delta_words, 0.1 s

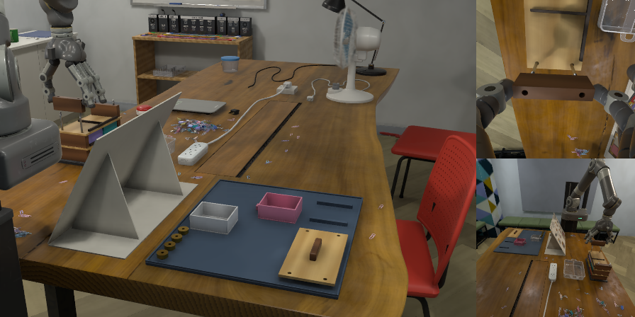R -499 398 1576, 0 100 -2, 94 -1 -33, 94, tips 0 -62 176, 30 95 176, 0 55 178, -30 95 176. Base. Camera 609, 0 35 94, 100 0 0

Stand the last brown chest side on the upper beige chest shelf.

R right 2 down 7 away 2 tipaway 0 close 15t500514500i500500500m500479498r500500500 B500500500
